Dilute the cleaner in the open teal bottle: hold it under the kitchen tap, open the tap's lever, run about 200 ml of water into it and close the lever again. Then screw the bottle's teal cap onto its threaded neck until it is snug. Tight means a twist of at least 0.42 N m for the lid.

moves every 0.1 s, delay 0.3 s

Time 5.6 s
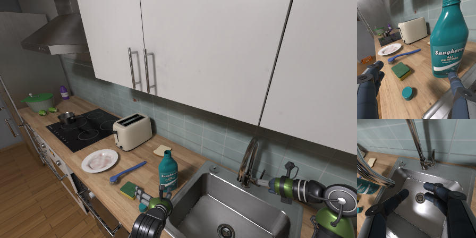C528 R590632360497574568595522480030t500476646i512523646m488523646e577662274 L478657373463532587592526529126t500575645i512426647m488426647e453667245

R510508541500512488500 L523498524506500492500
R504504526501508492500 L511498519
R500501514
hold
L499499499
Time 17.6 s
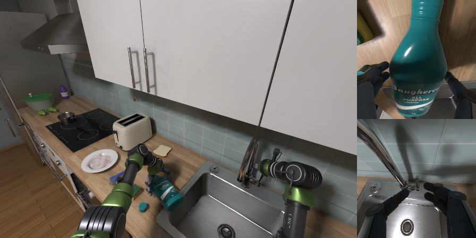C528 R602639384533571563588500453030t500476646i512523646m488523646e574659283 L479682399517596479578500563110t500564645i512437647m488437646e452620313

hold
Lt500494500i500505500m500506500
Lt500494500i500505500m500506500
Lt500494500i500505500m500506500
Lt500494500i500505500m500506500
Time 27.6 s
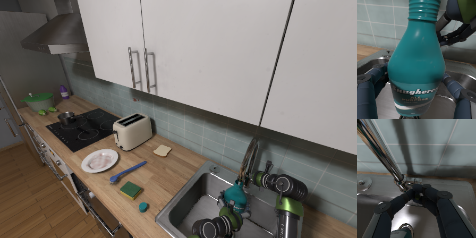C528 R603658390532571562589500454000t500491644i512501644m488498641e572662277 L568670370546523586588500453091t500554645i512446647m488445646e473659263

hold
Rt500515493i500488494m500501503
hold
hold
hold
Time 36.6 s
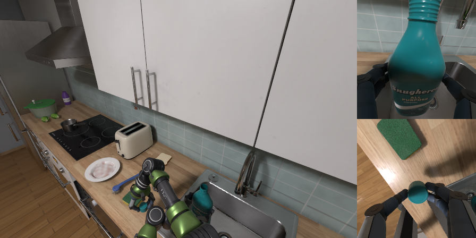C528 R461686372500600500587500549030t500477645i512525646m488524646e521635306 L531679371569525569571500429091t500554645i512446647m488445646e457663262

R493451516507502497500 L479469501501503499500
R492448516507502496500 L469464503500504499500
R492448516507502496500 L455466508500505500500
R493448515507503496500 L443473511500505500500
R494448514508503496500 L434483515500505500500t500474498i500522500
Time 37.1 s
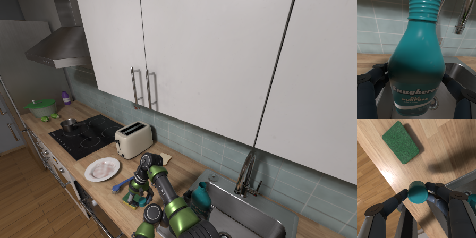C528 R460678375502600504588497547030t500477645i512525646m488524646e519633308 L528674371570524568570500428091t500554645i512446647m488445646e456663262

R495449513508503496500 L431490516501505499500
R496450510508502496500 L429498516501505500500
R497452508507502496500 L429501514501505500500
R498455507507502496500 L429504513500505500500
R499458505507503496500 L432506511500505500500
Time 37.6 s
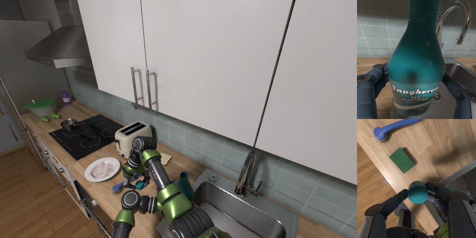C528 R457658382507599514589487543030t500477645i512525646m488524646e514624312 L506665376574524563565500424091t500554645i512446647m488445646e450661268

R502464502507503496500 L440508508500504500500
R508471499507503495500 L451511505500503500500
R518483493507502494500 L468515502
R526493487507502493500 L483517500
R528502485506501493500 L494517499
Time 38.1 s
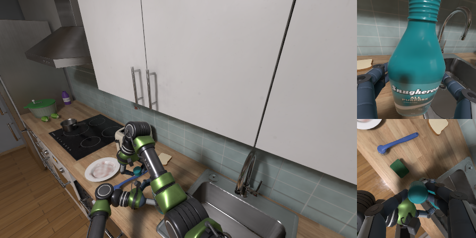C528 R457640386513596523590478539030t500477645i512525646m488524646e510617313 L478667381579523557559500419091t500554645i512446647m488445646e440655278

R526506485504501494500 L499515499
R519508488502501495500i500484495m500487496 L501510499
R513508491
R508506495
Ri500485496
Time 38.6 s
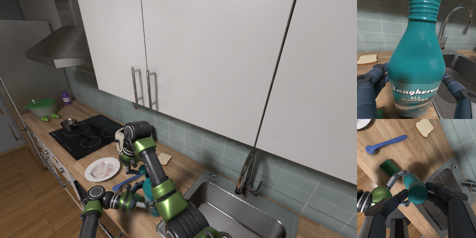C528 R465637382522592531588467534030t500477645i512525646m488524646e511624310 L470674382580523556558500418091t500554645i512446647m488445646e436653281

hold
hold
hold
hold
hold
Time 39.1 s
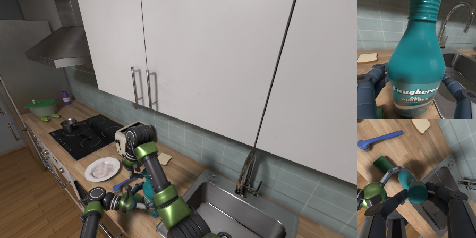C528 R468639381525592532587465533030t500477645i512525646m488524646e513627308 L470675382580523556558500418091t500554645i512446647m488445646e436653281

hold
L502498498
hold
hold
hold
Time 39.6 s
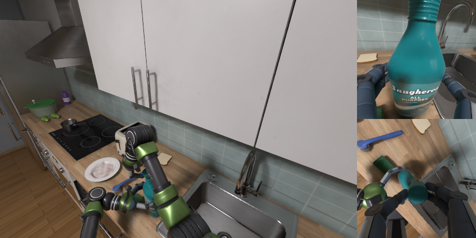C528 R468639381525592532587465533030t500477645i512525646m488524646e513627308 L470675382580523556558500418091t500554645i512446647m488445646e436653281

hold
R501506497501500500500
R500511497 L501499499
R501512498
R502508500
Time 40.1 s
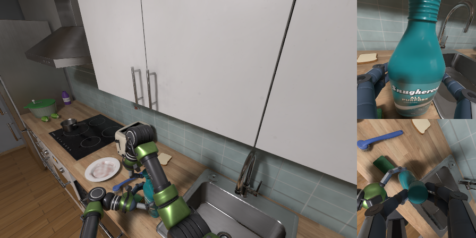C528 R468639381525592532587465533030t500477645i512525646m488524646e513627308 L470675382580523556558500418091t500554645i512446647m488445646e436653281

R504505502
R505503503
R505502503
R504502502499500501500
R503502501497500503500
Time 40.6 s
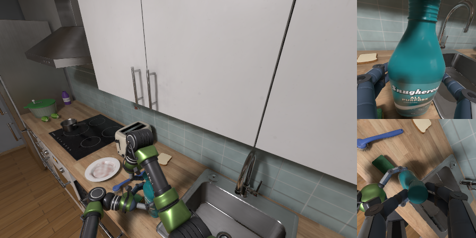C528 R468643381525591532587464533030t500477645i512525646m488524646e513629307 L470675382580523556558500418091t500554645i512446647m488445646e436653281

R503501501493500505500
R504500502488500509500
R505500503483500513500
R505501503481500516500
R505501502481500516500t500516495i500484495m500485495
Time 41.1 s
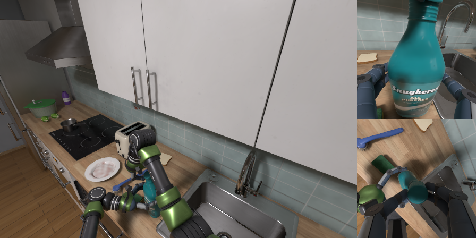C528 R469644382523593530588467534030t500477645i512525646m488524646e515628308 L470675382580523556558500418091t500554645i512446647m488445646e436653281

R503500501484500513500t500517495i500483495
R502499499488500510500
hold
hold
hold
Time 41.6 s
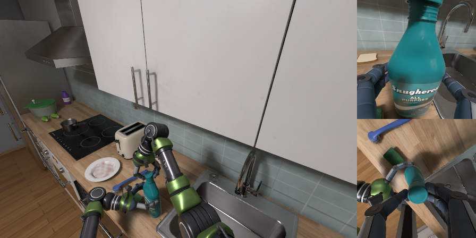C528 R470645383505600506592493539030t500477645i512525646m488523646e520623315 L470675382580523556558499418091t500554645i512446647m488445646e436653281

hold
hold
hold
hold
R502500499
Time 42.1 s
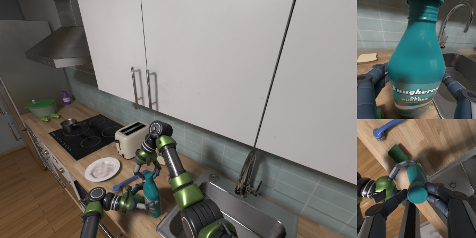C528 R470645382500600500592500539030t500477645i512525646m488523646e522622317 L470675382580523556558500418091t500554645i512446647m488445646e436653281

hold
hold
R501504498
R501509498
R501509498
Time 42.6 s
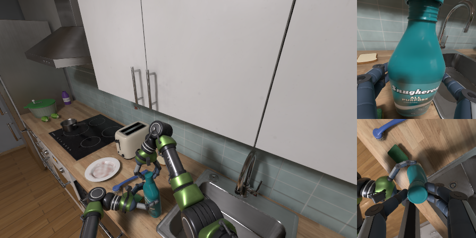C528 R470645383500600500592500539030t500477645i512525646m488523646e522622317 L470675382580523556558500418091t500554645i512446647m488445646e436653281

R501506498500501500500 L501499498500498500500
R501501499500506500500 L502499498500489500500
R501501499500513500500t500520493i500482494m500484495 L503499497500478500500
R501501499500519500500t500521492i500481494m500483494 L504499497500466500500
R501501498500523500500 L505499496500459500500
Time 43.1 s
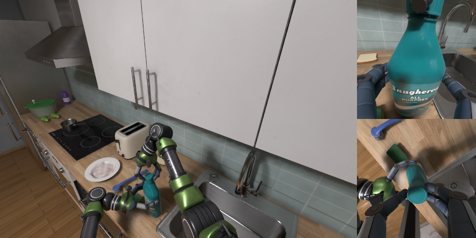C528 R470648382500600500592500539030t500476645i512524646m488523646e522623316 L470675382579523556558500419091t500554645i512446647m488445646e436653281

R500501498500526501500 L506499496500455500500
R500501498500527501500 L506499496500453500500
R500501499500527501500 L506500497500452499500
R500501499500526501500 L505500498500453499500
R500501499500524501500 L504500498501458499500
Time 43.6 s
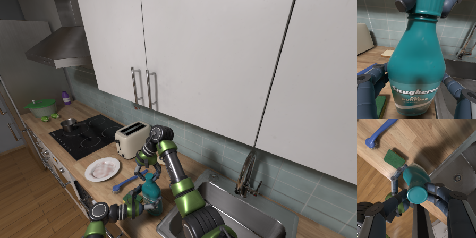C528 R470648383501600500599499516030t500477645i512524646m488523645e523627314 L470675383549524584587500450091t500554645i512446647m488445646e443664259

R500501499500521500500 L504500498501464500500
R501501499500518500500 L503500499501468500500
R501501499500515500500 L504500499501473500500
R501501499500513500500 L504499500501477499500
R501500499500512500500 L504500500501480499500m500522500
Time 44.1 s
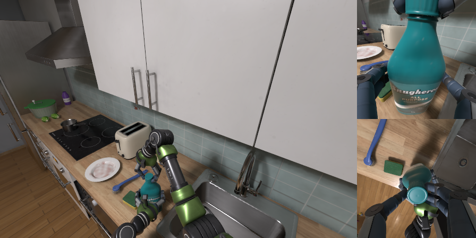C528 R470648383500600500598500482030t500477645i512524646m488523645e523631311 L470675383491524597600500509091t500554645i512446647m488445646e449668242

R501500499500511500500 L504499501500481499500
R501500499500511500500 L503499502500481500500
R501500499500512500500 L503499502500479500500
R501500499500514500500 L503499502501476500500
R501500498500512500500 L502499501501478499500
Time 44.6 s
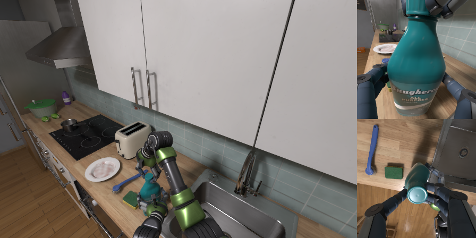C528 R470648383500600500593500463030t500477645i512524646m488523645e523633309 L471675383460523589591500541091t500554645i512446647m488445646e452668243

R501500498499508500500 L501498501501485499500
hold
hold
L500499499
hold
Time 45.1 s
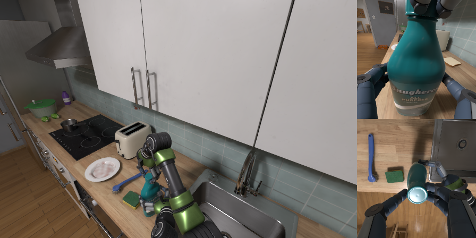C528 R470648383500600500586500449030t500477645i512524646m488523645e522634308 L471675383437523574577500564091t500554645i512446647m488445646e457666251

hold
R501500499500499500500t500516495i500486496m500487496
R501500499500497500500t500505499i500495499m500496499 L500499499500501500500
R501500499500494500500t500499500i500501500m500501500 L499499499500508500500
R500499499500491500500t500498500i500502500m500502500 L499500498500517500500
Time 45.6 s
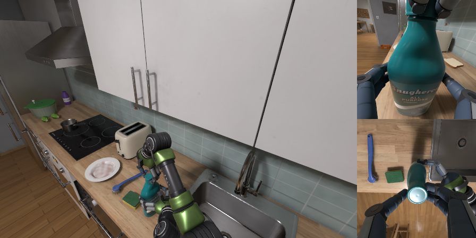C528 R470648383500600500586500448030t500477645i512524646m488523645e522634308 L471675383436523573575500566091t500554645i512446647m488445646e458666252

R500499498500490499500t500497500i500503500m500503500 L498500497500522500500
R500499498500489499500t500497500i500504500m500504500 L497500497500522500500
R500499498500489500500t500497500m500503500 L497499497501520500500
R500499499500489500500i500502500 L497499498501519500500
R500499499500489500500 L498499498501519500500
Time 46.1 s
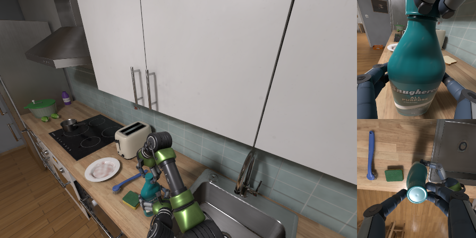C528 R470648383500600500590500456035t500473645i512527646m488525646e522634308 L471675383446524581583500555091t500554645i512446647m488445646e454667247

R500499499500488500500t500499500m500501500 L498499498500521500500
R500499499500487501500t500499500 L499499498500524500500
R501499499500485501500 L499499498501527500500
R501499499500482500500m500501501 L499499499501533499500
R501499499500479500500m500502501 L498499499501539499500
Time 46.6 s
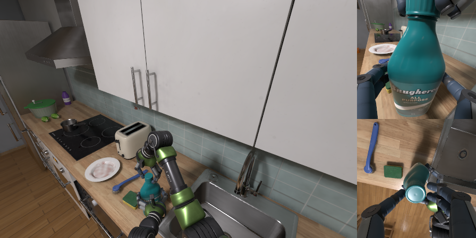C528 R470648383500600500595500470041t500470646i512529646m488528646e523632310 L470675383470524592595500531091t500554645i512446647m488445646e451668241

R501500499500476500500 L497499499501544499500
R501499499500475500500i500501500 L496499499501547499500
R501500499500474500500 L496499500501548499500
R501500499500473500500 L496499500500548500500
R501499499500475500500 L496499500500546500500
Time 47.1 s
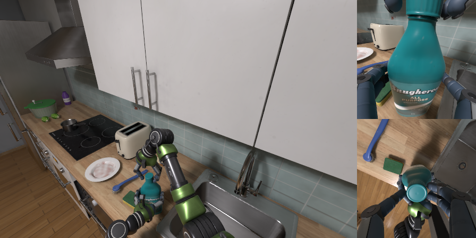C528 R470648383500600500600500495043t500469646i512529646m488530647e523630313 L470675383514524596599500485091t500554645i512446647m488445646e448667246

R501499498500477500500 L496498500499542500500
R501498498500483500500 L497498499499532500500
R501498498500489500500 L499498499499520501500
L500498498
hold
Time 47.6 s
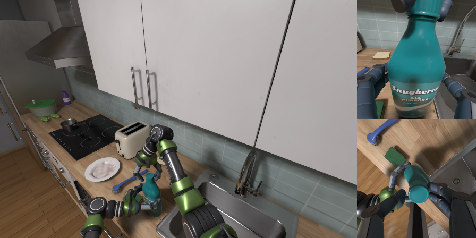C528 R470648383500600500595500531043t500469646i512530646m488530647e523625316 L470675383569522569571500429091t500554645i512446647m488445646e439659272

hold
hold
R501500499500501500500t500505500i500495500m500495500
R501500499500502500500t500512500i500488500m500488500
R501500499500503500500t500512500m500488500
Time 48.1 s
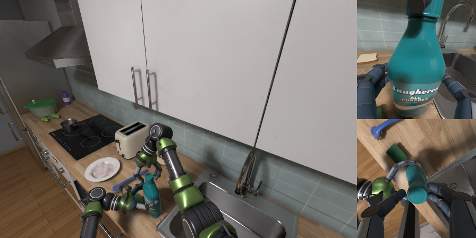C528 R470648382500600500592500540043t500469646i512530646m488530647e522623316 L470675382580523556557500418091t500554645i512446647m488445646e436653281

R501499498500505501500t500507500i500492500m500489500 L501499499500498500500
R501500498500507501500t500508497i500495498m500495498 L502499498500490500500
R501501498500509500500t500516493i500489496m500489495 L503499498500480500500
R501501498500513500500t500523489i500484494m500484493 L505499497500470500500
R501500498500518500500 L505499496500463500500
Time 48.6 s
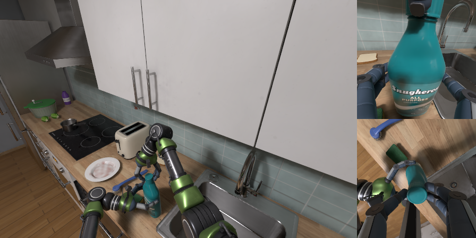C528 R470648382500600500593500537032t500475647i512525647m488524648e522624316 L470675382579523556558500418091t500554645i512446647m488445646e436653281

R501500498500521501500t500522492i500481494m500480494 L505499496500460499500
R501500499500523501500t500521492i500480494 L505499496500458499500
R501500499500523501500 L505499498500458499500
R501500499500524500500 L505499498500457499500
R500500499500524500500 L504500499500457499500
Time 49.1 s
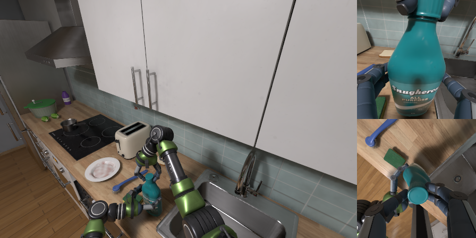C528 R470649383500600500598500518030t500478644i512525647m488524647e523627314 L470675382552524582584501446091t500554645i512446647m488445646e443663261

R500500499500523500500 L504500499500458499500
R501500499500520501500 L503500499501464499500
R501500499500517501500 L504500499501470499500
R502500500500515500500 L503500500501475500500
R502499499500513500500 L503499501501478500500
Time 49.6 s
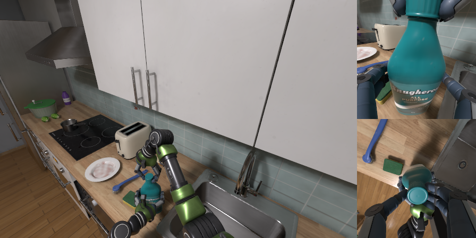C528 R470649383500600500599500486030t500477645i512525646m488524647e523631312 L470675383498524597600501502091t500554645i512446647m488445646e449668242

R502499499500512500500 L503499501501480499500
R501499499500512500500 L503499501501480499500t500473499m500521499
R501499499500513500500 L502499501501479499500
R501499499500514500500m500484494 L501499501500477499500
R501499499501515500500 L501499501501474499500
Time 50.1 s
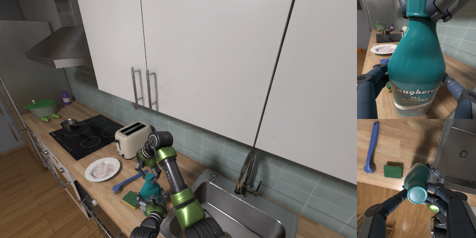C528 R470649383500600500594500467030t500477645i512525647m488522647e523633310 L471675383464523590593501537091t500555645i512446647m488446647e451668242

R501499499501513500500 L500498501501477499500
L500498501501484500500
Ri500482494m500481493
L499499500500495500500
R500499498500503500500 L499498499
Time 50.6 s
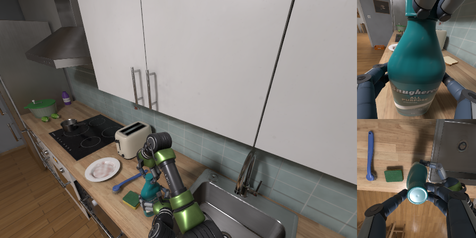C528 R470649383500600500588500452030t500477645i512524647m488524647e522634308 L471675383440523577579500562091t500554645i512446647m488445646e456666250

hold
Rt500514495i500488496m500487496 L499499499t500482500i500514500m500514500
R501500499500501500500t500503499i500497499m500497499 L499499499500500500500t500496500i500503500m500503500
R501500499500499500500t500499500i500501500m500501500 L499499499500501500500t500501500i500499500m500499500
R501500499500498500500t500498500i500503500m500502500 L499499499500502500500t500502500i500498500m500498500
